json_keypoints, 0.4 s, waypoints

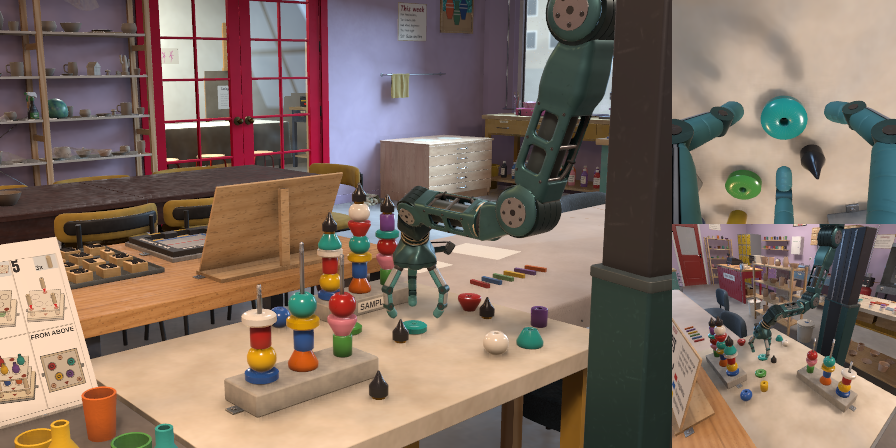R 494 58 54, 0 0 -100, -88 47 0, 88, tips 0 -52 152, 45 26 152, -46 26 152. Base. Camera -886 930 549, 88 -44 -19, -45 -89 -1
{"arm": {"points": [494.5, 58.1, 173.6, 542.1, 32.3, 53.6, 446.5, 83.2, 53.6], "thumb": [0.0, -52.3, 152.4], "index": [45.3, 26.1, 152.1], "middle": [-45.8, 26.4, 152.1]}, "base": [0.0, 0.0, 0.000]}

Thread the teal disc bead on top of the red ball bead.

{"arm": {"points": [494.9, 59.4, 146.6, 530.5, 39.9, 26.6, 458.8, 78.2, 26.6], "thumb": [0.0, -37.4, 152.4], "index": [33.1, 18.9, 152.2], "middle": [-33.3, 19.0, 152.2]}}
